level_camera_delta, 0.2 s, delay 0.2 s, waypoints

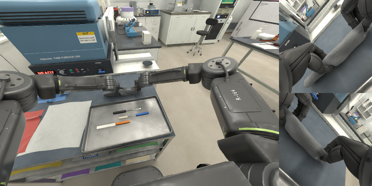R -14 478 495, -3 100 7, -36 -8 93, 1, tips 12 30 105, 18 43 106, 2 42 107, -11 38 102, -23 40 92. L -151 476 467, 0 100 7, 5 7 -100, 15, tips 13 -19 105, 18 -47 106, 3 -45 106, -10 -54 102, -23 -40 92. Base. Camera 506, 0 72 69, 100 0 0

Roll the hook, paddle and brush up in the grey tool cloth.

R498504512469500487500t502517494i499491496m502493496r500500500l500501500 L498504512467500499485t500496500i500502499m500502499r500500500l500500500 B500500500
